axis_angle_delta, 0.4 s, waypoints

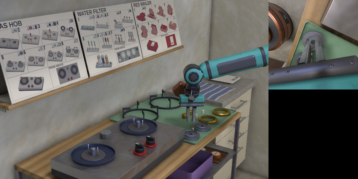R 585 279 106, 0 1 -100, 83 55 0, 14. Camera -75 1906 831, 49 -81 -31, -86 -51 0

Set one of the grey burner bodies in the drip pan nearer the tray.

position: -0.1 -14.3 -5.4; rotation: -0.30 -0.14 -0.94 1.5
